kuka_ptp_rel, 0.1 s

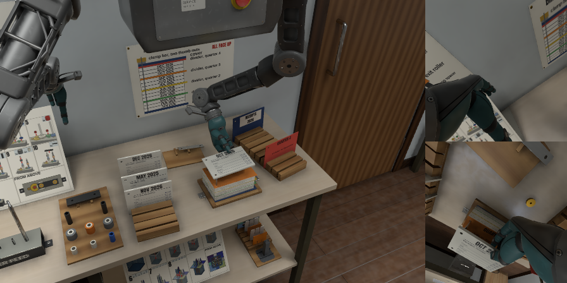R joints 5 18 -55 69 47 -101 42, 97 -134 117, -100 -4 -4, 4 -12 -99, 0, tips 14 39 124, 24 53 125, 5 55 125, -10 43 56. L joints -54 35 13 134 18 -45 22, 284 348 295, 0 0 -100, -100 0 0, 96, tips 15 12 123, 21 -106 124, 4 -106 125, -13 -107 122. Torso joints 680. Base. Camera -777 295 915, 73 -31 -61, -39 -92 0

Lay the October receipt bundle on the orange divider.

R: PTP_REL {A1 -0.08, A2 0.01, A3 -0.02, A4 0.08, A5 -0.02, A6 0.03, A7 0.06}
R: GRIP(0.0)
